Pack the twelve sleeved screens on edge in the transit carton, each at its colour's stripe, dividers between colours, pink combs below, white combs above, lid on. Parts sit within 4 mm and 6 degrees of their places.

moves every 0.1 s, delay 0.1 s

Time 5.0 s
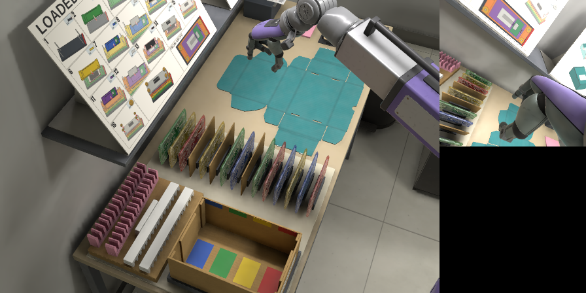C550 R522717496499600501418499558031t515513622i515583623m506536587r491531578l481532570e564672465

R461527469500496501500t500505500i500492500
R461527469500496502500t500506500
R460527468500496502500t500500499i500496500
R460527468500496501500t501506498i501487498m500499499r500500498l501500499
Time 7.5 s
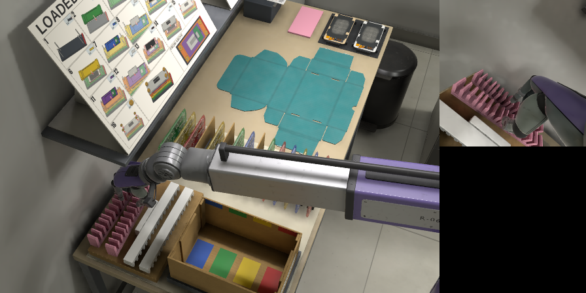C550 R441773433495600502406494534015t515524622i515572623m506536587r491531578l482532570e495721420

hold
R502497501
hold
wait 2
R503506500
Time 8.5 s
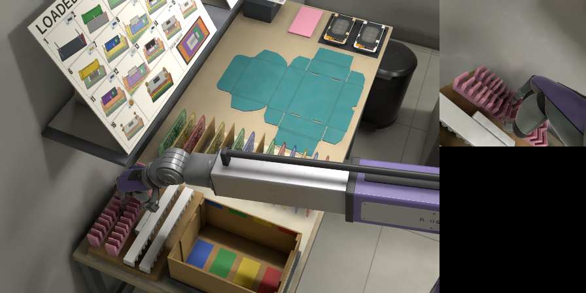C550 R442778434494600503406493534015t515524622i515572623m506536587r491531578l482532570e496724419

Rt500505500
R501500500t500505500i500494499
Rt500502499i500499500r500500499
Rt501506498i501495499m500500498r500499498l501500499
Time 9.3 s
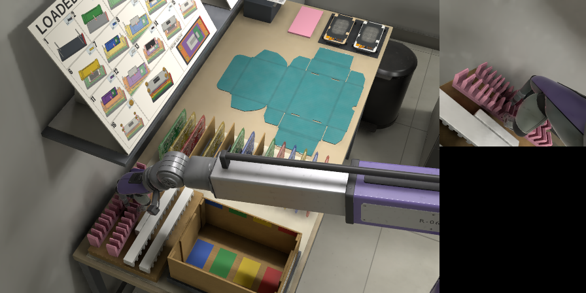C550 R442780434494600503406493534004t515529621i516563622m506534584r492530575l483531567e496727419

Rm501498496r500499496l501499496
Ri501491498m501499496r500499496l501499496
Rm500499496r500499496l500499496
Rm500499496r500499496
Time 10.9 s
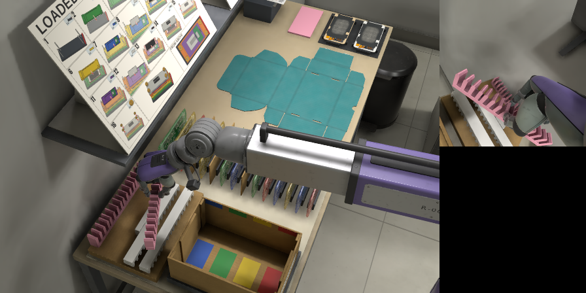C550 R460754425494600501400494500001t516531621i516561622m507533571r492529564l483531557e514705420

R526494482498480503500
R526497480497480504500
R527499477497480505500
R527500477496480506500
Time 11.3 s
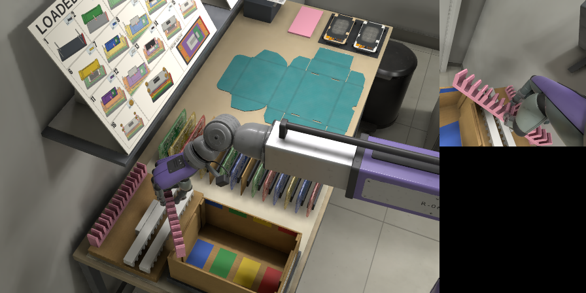C550 R470752418489599496404489473001t516531621i516561622m507533571r492529564l483531557e523704422

R527500477496480506500
R526500477496480505500
R526500477496480505500
R526501477497480505500
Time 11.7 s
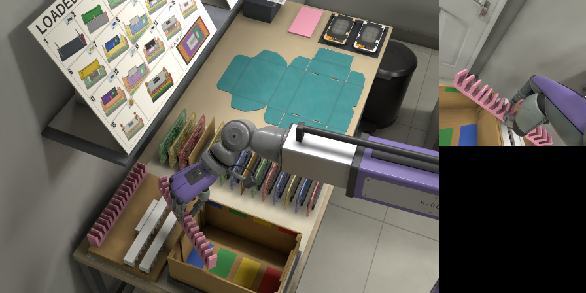C550 R479752408484598489416480449001t516531621i516561622m507533571r492529564l483531557e532706422

R526501477497480506500
R526501477496479506500
R526500477496479505500
R526500478496480505500
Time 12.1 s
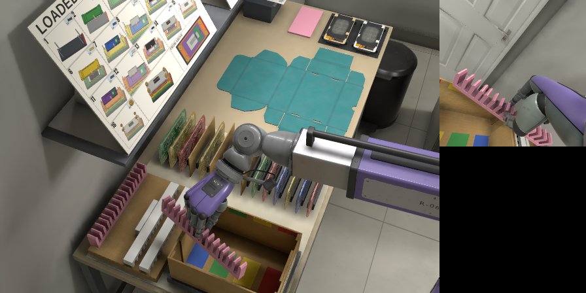C550 R489753399480596480435471430001t516531621i516561622m507533571r492529564l483531557e537709421

R525500478497481505500
R522501481497483504500
R518501484497486503500
R514500488497489502500
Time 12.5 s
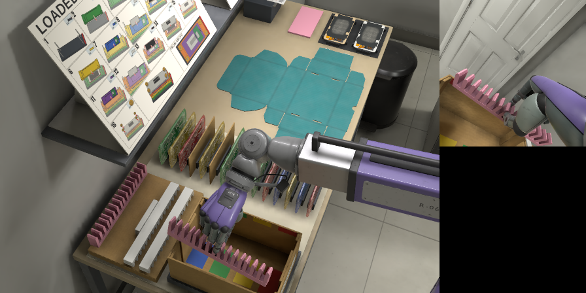C550 R498753390480594472456465417001t516531621i516561622m507533571r492529564l483531557e541712420

R510500493498493502500
R505499497499496501500
hold
hold
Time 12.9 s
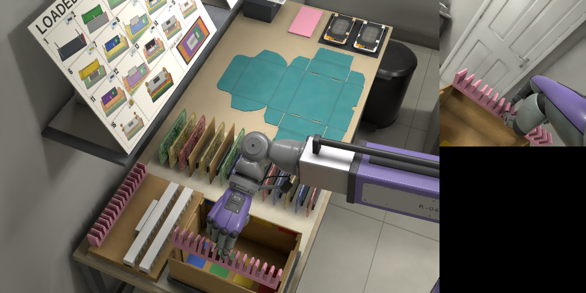C550 R501753387480593468464463414001t516531621i516561622m507533571r492529564l483531557e541713419

hold
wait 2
R501501500
R502503500500501501500
R503505499499501501500
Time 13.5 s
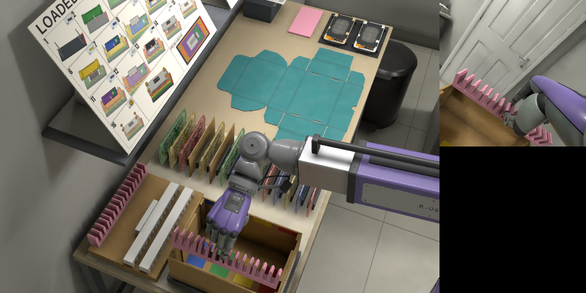C550 R501753387480593468464463414001t516531621i516561622m507533571r492529564l483531557e541713419

R503505500499501501500t501508498i501491498m500500499l501500500
R502505500
R502505500t501509498i502489497
R503504500t501512498i502488497
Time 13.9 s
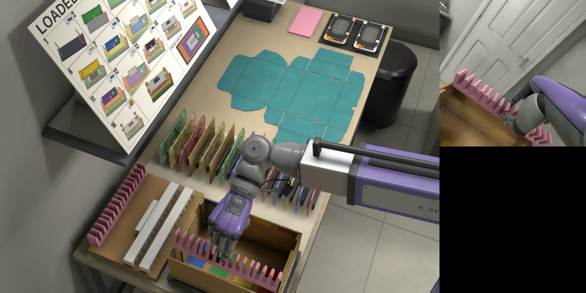C550 R502755387479592467463461415001t516530621i516560622m507533570r492529564l483531556e542716419

R503503500500500499500
R503502501499500498500
R502503502499500497500
R502503504499500497500t501514495i501491497
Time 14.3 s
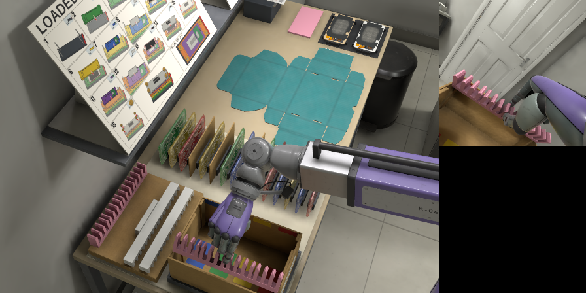C550 R502757387480592467463462415001t515530622i516558622m507533570r492529564l483531556e542717419

R501502504501500497500
R500501503503500497500
R499501500506500497500
R499502498507500497500t502511497i502488497
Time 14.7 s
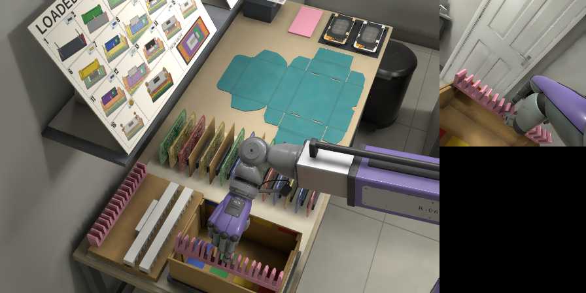C550 R502759388484593468461464415000t515532622i516560622m507533570r492529564l483531556e541717420

R499503497507500497500
R499503497507500497500
R500502498505500498500
hold
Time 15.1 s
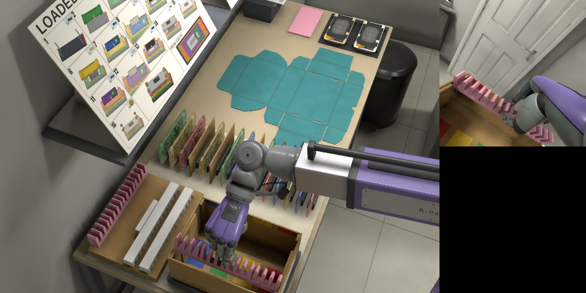C550 R502760387488597477460474412000t516531622i516559622m507533570r492529564l483531556e539715416

hold
hold
hold
R500500500t501513495i501490497
hold
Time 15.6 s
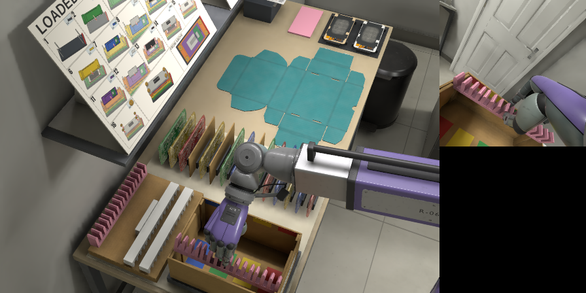C550 R502761387489597479460476412000t516531622i516559622m507533570r492529564l483531556e538714415

R501500500
hold
hold
Rt502511497
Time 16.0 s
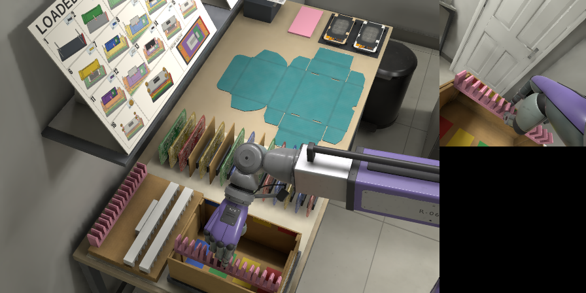C550 R502761387489597479460476412000t516532622i516560622m507533570r492529564l483531556e538715415

hold
R500504500501500499500
R500510499503500498500
R500515499504500497500
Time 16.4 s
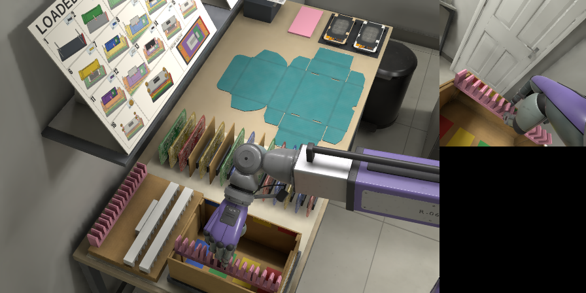C550 R501762387490597480460477411000t516532622i516560622m507533570r492529564l483531556e538715415

R500515499504501496500
R500517500503501497500
R500518500502500498500
R501520500
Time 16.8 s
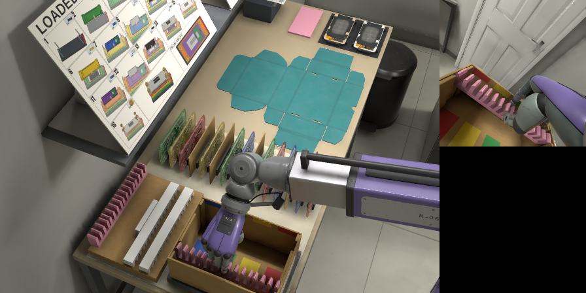C550 R501769387494599484458483411000t516532622i516560622m507533570r492529564l483531556e536719413

R501521500
R501522500
R501523500
R501522500
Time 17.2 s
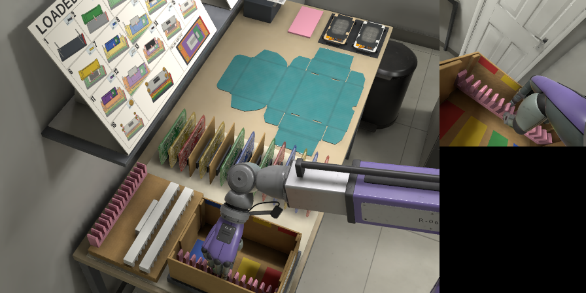C550 R501778387495599485458484410000t516532622i516560622m507533570r492529564l483531556e535726413

R501520500
R501513500
R501506500
hold
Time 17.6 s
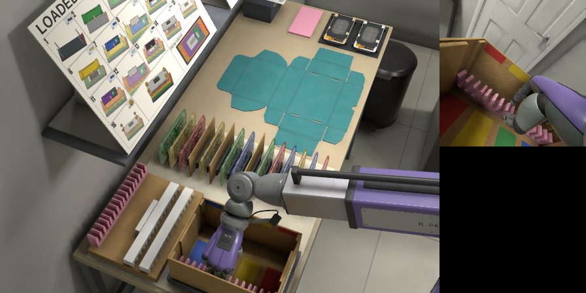C550 R501785386495599485458484410000t516532622i516560622m507533570r492529564l483531556e535733413

hold
R501499500
hold
Rt501512496
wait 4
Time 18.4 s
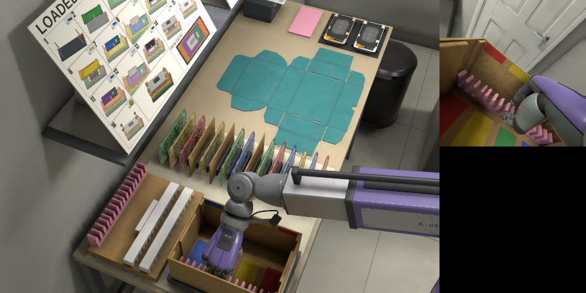C550 R501785386495599485458484410000t516532622i516560622m507533570r492529564l483531556e535733413

hold
R501500501499500501500t500510497i501491498
R501500502t500504499i500496499
R501500502498500502500t500499500i500499500r500500499
R501500501498499502500i500500499r500500501
R502500501498499502500t500499500i500501500r499500500
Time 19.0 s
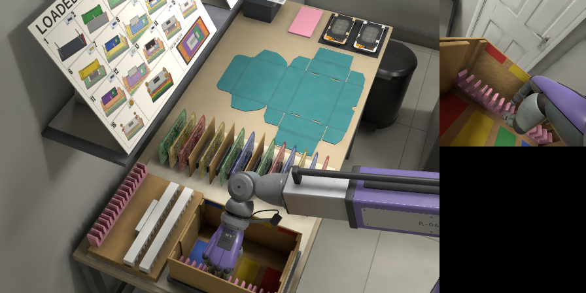C550 R501785387494598484459483411000t516532622i516561622m507533570r492529564l483531556e535733413

R502499502498499502500t500499500r500500499
R501491502t500498500i500501501r500500499
R501483501t500494500i499505501m500500503r500500502l500500502
R502475502t500494500i499508501m500500507r499501507l499500505
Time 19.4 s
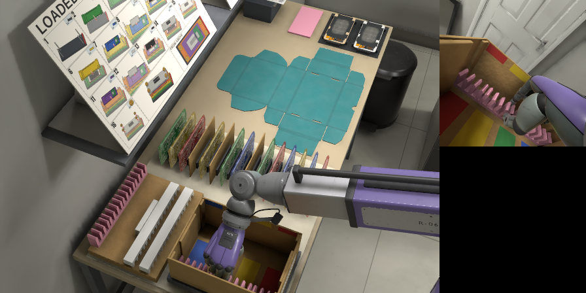C550 R501784387491598481460479411004t516530622i516564622m507533570r492529564l483531556e536734415

R503470503i500507500m499502511r499501506l499501510
R504461507m499501507l500500506
R504454509i500501500r500501503l500500506
R505457509m500501503r500501503l500500505
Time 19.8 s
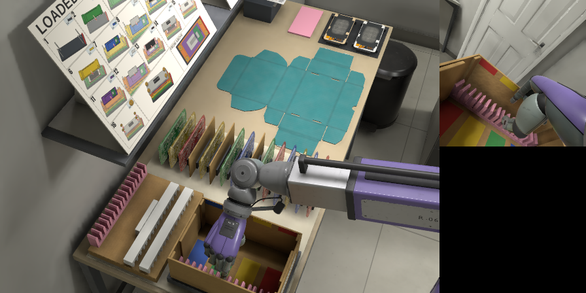C550 R502773388491598481460480411013t515524622i516571623m506534579r492530571l482531564e537724415

R504467506m500501503r500501503
R503481504m500501503r500501503l500501504
Rm500501503r500501503
Rm500501503l500501502
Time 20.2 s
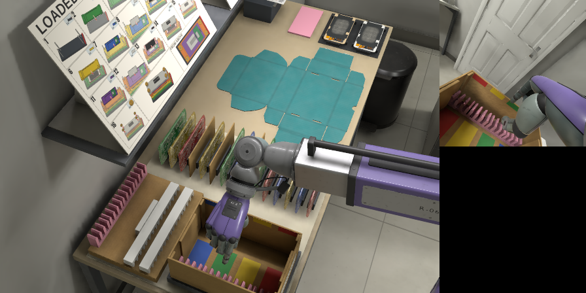C550 R503759391491598481460479411014t516524622i515571623m506535582r492531576l482531568e539712417

Rm500501503l500501502
Rm500501503
R498499502500502500500i500501500
R493499505500505500500
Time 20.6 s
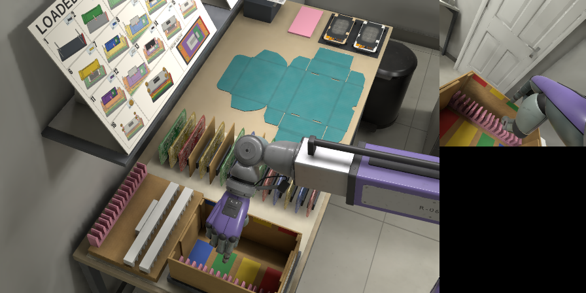C550 R503759391491598481460479411015t516524622i515571623m506536586r492532578l482532570e538712418

R487500510500509499500
R482500514501512499500
R476501518501516499500
R472500520501518499500
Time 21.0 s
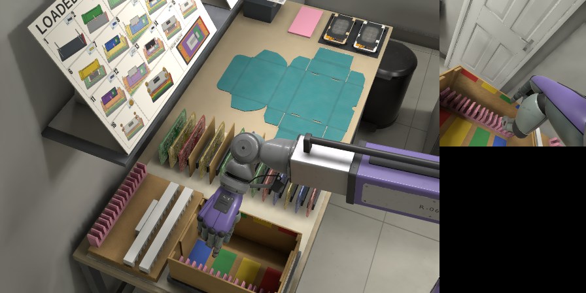C550 R497760395491598483448481417015t516524622i515572623m506536587r492532578l482532571e537712419

R470501521501520498500
R470500521501520498500
R469501522501520499500
R469500522501520499500
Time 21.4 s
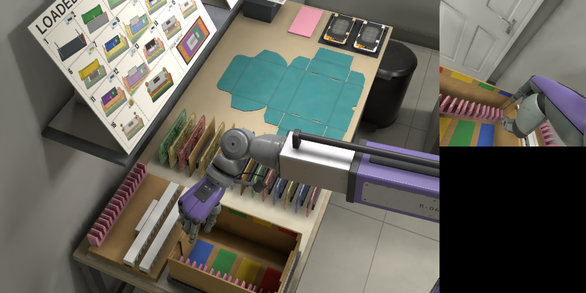C550 R485760403490599487428483433015t516524622i515572623m506536587r492532578l482532571e531712422

R469501522501521499500
R469501521501521499500
R469502521502520499500
R469503522502520499500
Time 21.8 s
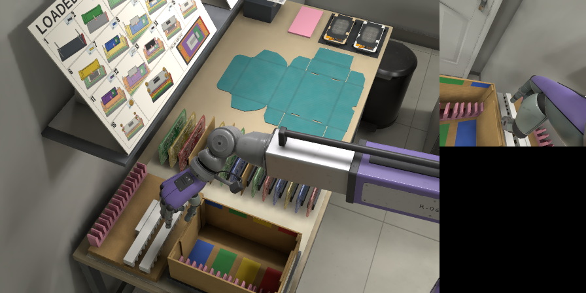C550 R472761412489599490412486455015t516524622i515572623m506536587r492532578l482532571e524712424

R470504522501521499500
R470506521501521499500
R470508520502520499500
R469509520502520499500
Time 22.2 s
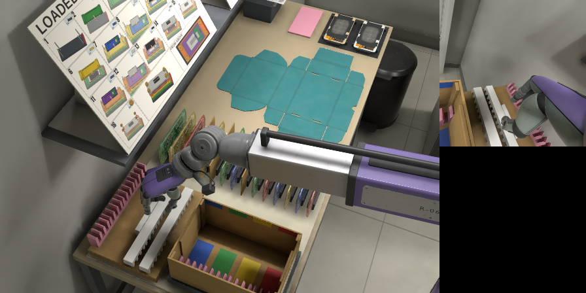C550 R459764421490599494402489481015t516524622i515572623m506536587r492532578l482532571e516714424

R470509520502520499500
R470509521501521499500
R470509521501521498500
R470509521502520498500
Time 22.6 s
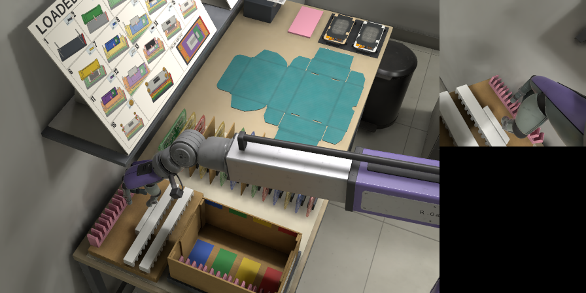C550 R447768429491600498401491509015t516524622i515572623m506536587r492532578l482532571e504716424

R471508519502519499500
R474507517502517499500
R479505514501515499500
R485504511501511499500
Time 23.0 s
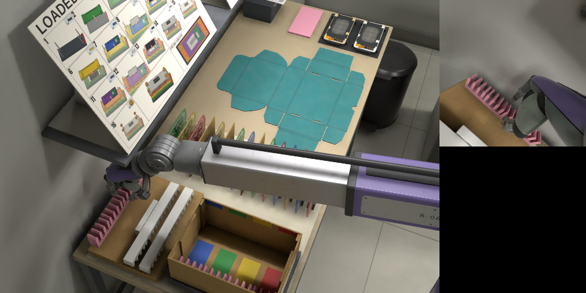C550 R435771437494600501406494533015t516524622i515572623m506536587r492532578l482532571e491719423

R491502507501507500500
hold
hold
R501498500
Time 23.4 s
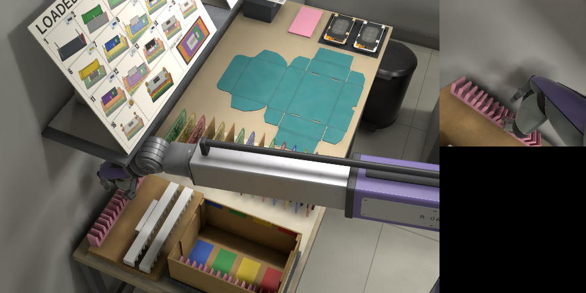C550 R432773439495600503409494541015t516524622i515572623m506536587r492532578l482532571e485720423

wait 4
R502498500
hold
hold
hold
R501506499
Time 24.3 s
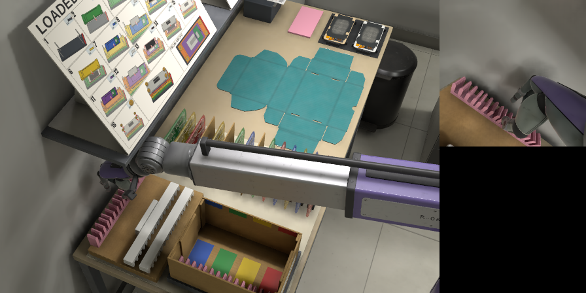C550 R432772439495600503409494541015t516524622i515572623m506536587r492532578l482532571e486720423

R501513499
R501518499
R501516500t500502500i500497500
R502511500t499505500i500494500
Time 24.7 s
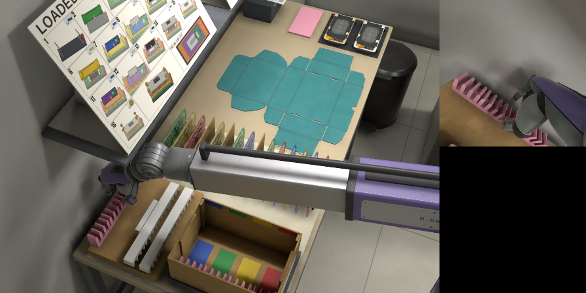C550 R432778439495600503409494541015t516524622i515572623m506536587r492532578l482532571e485724423

Ri500494500
Rt499505500i500494499
R501499500t500504500i500495499
Rt501500500i500499500
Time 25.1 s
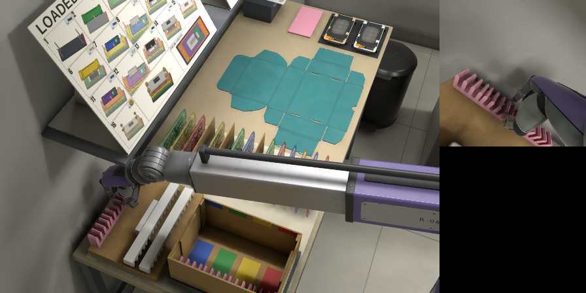C550 R432780439495600503409494541008t515528622i515566623m506536587r492532578l482532571e486727423

Rt501505498i501496499m500500499r500499499l501500499
Rt501509497i501491499m500498496r500499496l501499496
Rt501512496i502488498l502499496
Rm500498496r500499496l502499496
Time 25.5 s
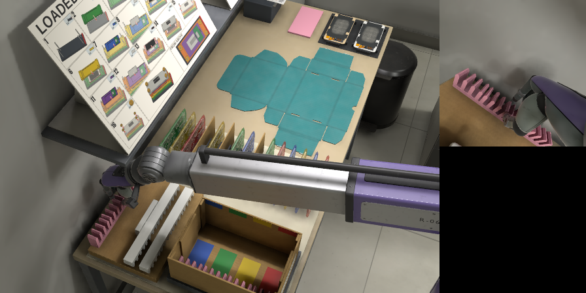C550 R432780439495600503409494540005t515530622i515565623m506535585r492531576l482532568e485727423

Rt501512496i502488497m500498496r500499496l502500496
Rm500498496r500499496l501500496
Rm500499496r500499496l501499496
Rm500499496r500499496l501499496
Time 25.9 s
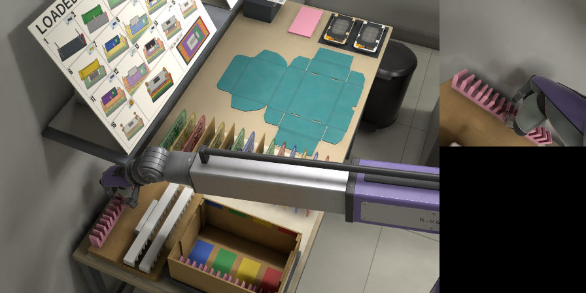C550 R432780439495600503409494540002t515531621i516562622m506533580r492530572l483531563e485727423

R501493500t501511497m500499496r500499496l501500496
R502485500m500499496r500499496
R504476499m500499496r500499496
R507470498500501500500m500500496r500500496l500500498
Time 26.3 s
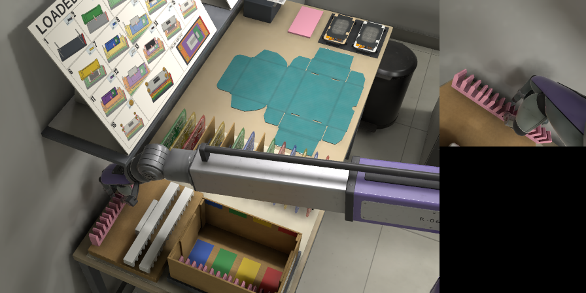C550 R432777439494600503409494540000t515532621i516562622m507532575r492529568l484531559e486725423

R516470493500504500500
R528472487500508500500
R540475482500512500500m500500497r499500497
R546475481500514500500
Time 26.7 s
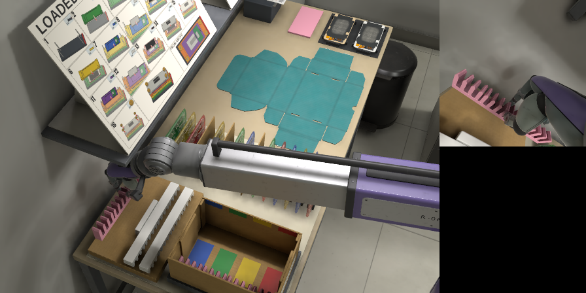C550 R440766436495600503412494547000t515532621i516562622m507532572r492529565l483531557e491716419

R544476481500515500500
R539479483500517500500
R533481485500519499500
R528483487500520499500
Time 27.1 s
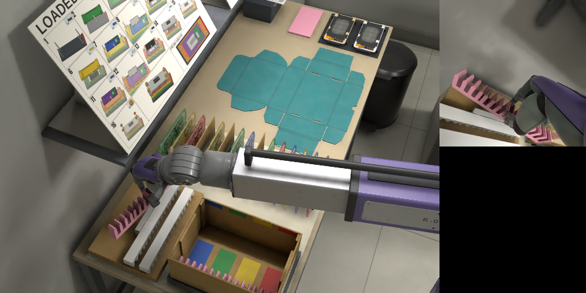C550 R456757428494600504424493565000t515532621i516562622m507532570r492528564l483531556e506708407

R527487489501520499500
R528491489502520500500
R529494489504520499500
R530496489505520499500
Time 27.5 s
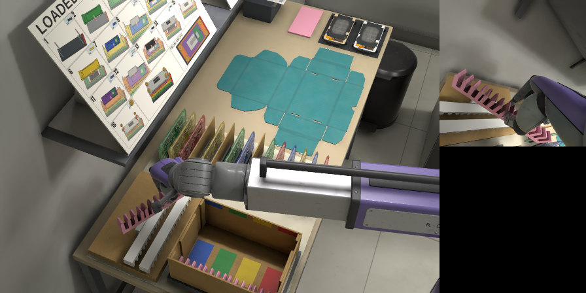C550 R467753424496600507445492583000t515532621i516561622m507532570r492528564l483531556e512704397

R531499489506520499500
R532500489506519499500
R532500489507519499500
R531500489507520499500
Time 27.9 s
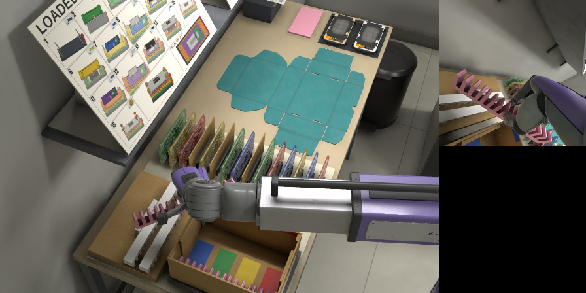C550 R479752420499599515468485594000t515532621i516561622m507532570r492528564l483531556e516705387

R531501489506520499500
R531501489506520499500
R531501489506520498500
R531501490506520498500t502510497
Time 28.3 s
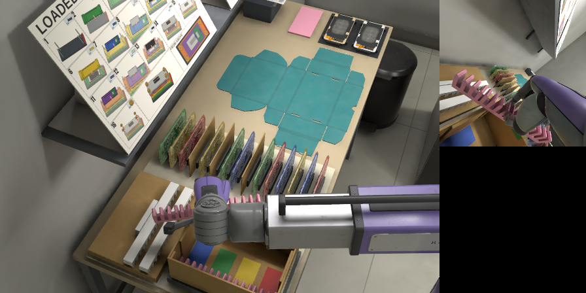C550 R491752416504597523494477597000t515532621i516561622m507532570r492528564l483531556e520707378

R531501490506520499500
R531501490506520499500
R529500490506519499500
R526500491505517498500
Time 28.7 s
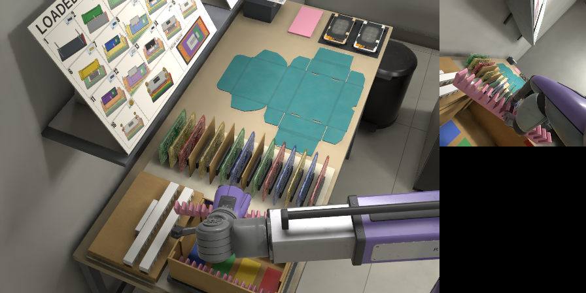C550 R504753412512595529520469593000t516532621i516561622m507532570r492528564l483531556e521710372

R522500493504514498500
R517501495503511499500
R511500497502507499500
hold
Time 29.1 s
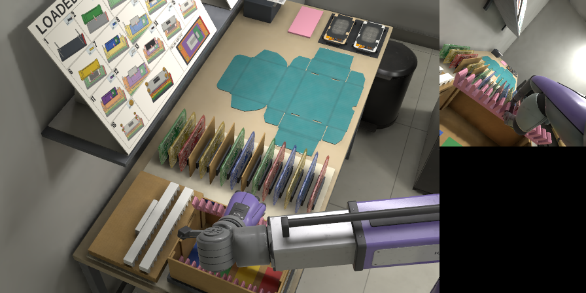C550 R512753409518593532535464586000t516532621i516561622m507532570r492528564l483531556e521713369

hold
R501500500
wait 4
R501500501
hold
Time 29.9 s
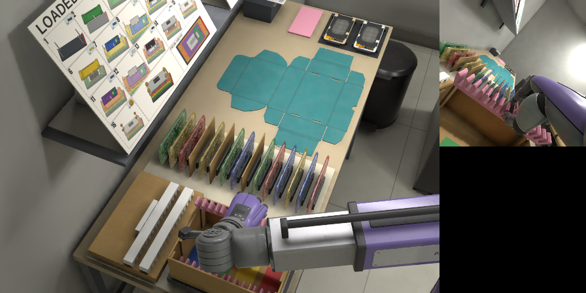C550 R512753409520593532536463586000t516532621i516561622m507532570r492528564l483531556e521713369

hold
hold
R500500501
R499502502500501500500
R499504503500501499500
